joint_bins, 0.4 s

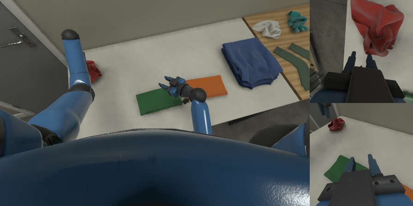R joints -6 -16 121 40 -58 -56, 468 -55 990, 61 61 -50, 76 -63 15, 41. L joints 19 37 61 -18 -102 -3, 575 457 945, -18 27 -95, 30 -90 -31, 34. Torso joints 754. Base. Head 0 69. Camera 89 -6 1653, 36 0 -93, 0 -100 0

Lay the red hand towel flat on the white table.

133 129 126 133 126 124 110 126 128 128 127 127 130 92 128 128 128 128 128 128
